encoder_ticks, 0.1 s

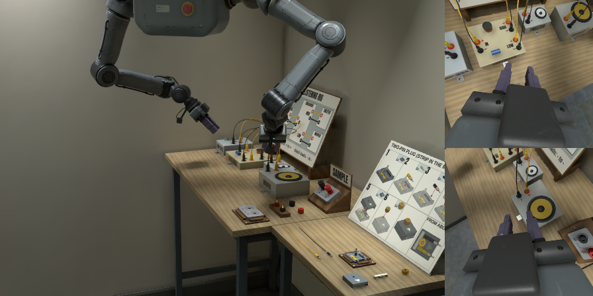R joints -23 65 -103 101 76 0 43, 8 -335 1015, 67 23 -71, 33 -94 0, 32. L joints -6 24 -36 97 -45 -26 4, 286 -9 990, 11 -70 -71, -99 -16 0, 32. Torso joints 727. Base. Camera -1920 -855 1580, 90 33 -27, 35 -94 0
1790,2789,877,3199,2908,2048,2536,32,1983,2317,1634,3153,1538,1751,2093,32,727,0,0,2048

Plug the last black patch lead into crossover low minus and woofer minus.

1749,2798,905,3205,2917,2070,2530,32,1977,2335,1647,3180,1520,1754,2113,32,727,0,0,2048
